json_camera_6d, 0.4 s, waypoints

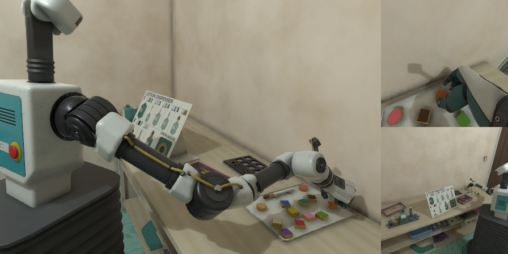R 468 228 907, 16 64 75, 95 10 -29, 22, tips 15 21 124, 15 73 125, 6 44 74, -10 40 66, -22 39 60. Base. Camera 534, 1 -95 -30
{"arm": {"position": [0.468, 0.228, 0.907], "rotation": [0.256, -0.763, 0.593, 0.953, 0.098, -0.285], "gripper": 0.022, "thumb": [0.015, 0.021, 0.124], "index": [0.015, 0.073, 0.125], "middle": [0.006, 0.044, 0.074], "ring": [-0.010, 0.040, 0.066], "little": [-0.022, 0.039, 0.060]}, "base": [0.000, 0.000, 0.000]}

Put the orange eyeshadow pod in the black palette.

{"arm": {"position": [0.468, 0.230, 0.912], "rotation": [0.257, -0.762, 0.594, 0.954, 0.100, -0.284], "gripper": 0.022, "thumb": [0.015, 0.021, 0.124], "index": [0.015, 0.073, 0.125], "middle": [0.006, 0.044, 0.074], "ring": [-0.010, 0.040, 0.066], "little": [-0.021, 0.039, 0.060]}, "base": [0.000, 0.000, 0.000]}
